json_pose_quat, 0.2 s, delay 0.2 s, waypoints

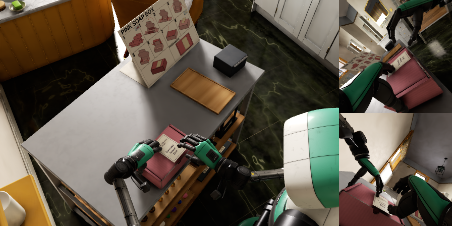R 493 -26 867, 81 -1 -59, 59 -2 81, 42, tips 15 18 124, 21 75 125, 4 75 125, -13 76 121, -27 78 110. L 594 58 804, 9 -30 -95, 1 95 -30, 96, tips 15 13 123, 21 -106 124, 4 -106 125, -12 -106 121, -28 -104 102. Base. Camera 172 475 1904, 36 -47 -81, -80 -60 -1
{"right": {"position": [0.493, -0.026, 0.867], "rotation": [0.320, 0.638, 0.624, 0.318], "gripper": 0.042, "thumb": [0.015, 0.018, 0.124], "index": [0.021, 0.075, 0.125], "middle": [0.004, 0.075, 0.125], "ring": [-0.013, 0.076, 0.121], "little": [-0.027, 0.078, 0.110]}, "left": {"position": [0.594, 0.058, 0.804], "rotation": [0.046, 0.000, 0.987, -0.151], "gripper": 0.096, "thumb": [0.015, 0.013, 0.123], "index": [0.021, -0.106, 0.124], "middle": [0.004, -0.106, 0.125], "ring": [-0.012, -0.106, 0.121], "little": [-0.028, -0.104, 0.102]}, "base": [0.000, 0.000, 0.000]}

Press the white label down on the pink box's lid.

{"right": {"position": [0.501, -0.026, 0.887], "rotation": [0.230, 0.679, 0.660, 0.224], "thumb": [0.015, 0.018, 0.125], "ring": [-0.012, 0.076, 0.121], "little": [-0.027, 0.078, 0.109]}, "left": {"position": [0.594, 0.059, 0.793], "rotation": [0.038, 0.000, 0.990, -0.133], "gripper": 0.090, "middle": [0.004, -0.097, 0.128], "little": [-0.028, -0.104, 0.103]}}
